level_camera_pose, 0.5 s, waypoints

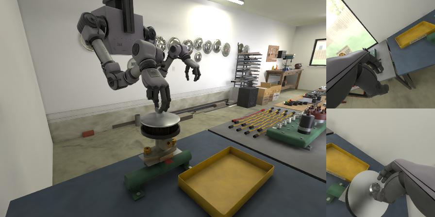R -12 160 541, 0 100 0, 49 0 -87, 34, tips 15 22 125, 23 71 125, 5 71 125, -11 40 66, -27 38 59. L 196 123 1078, 0 100 0, -75 0 66, 41, tips 15 -19 124, 23 -75 126, 5 -75 125, -11 -40 66, -27 -38 59. Base. Camera 466, 0 30 96, 100 1 0
R497540385500600500549500413034t500500500i500500500m500500500r500500500l500500500 L549531520500600500425500566041t500500500i500500500m500500500r500500500l500500500 B500500500

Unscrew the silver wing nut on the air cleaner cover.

R497542385500600500549500413027t500505500i500496500m500496500 L549531519500600500425500566042m500499500
